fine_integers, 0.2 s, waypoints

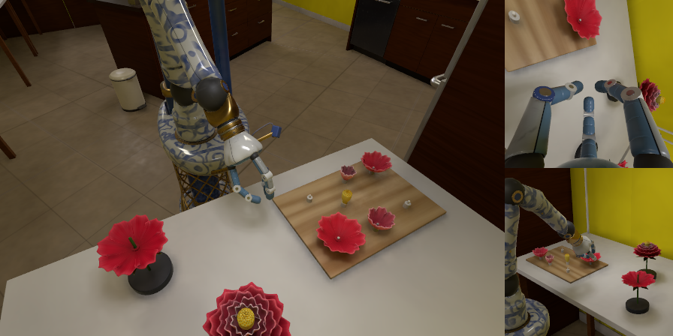R 523 89 150, 65 23 -73, 66 -66 37, 22, tips 0 -19 146, 17 10 147, -16 9 147. Base. Camera 902 -59 619, -69 22 -69, 33 94 -3
52257,8881,14974,25532,12581,11233,2186,0,-1878,14629,1654,976,14680,-1632,935,14653,0,0,0

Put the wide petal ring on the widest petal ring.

52518,13961,13116,25231,12582,12349,2182,0,-1867,14615,1663,978,14677,-1643,936,14650,2,-10,0
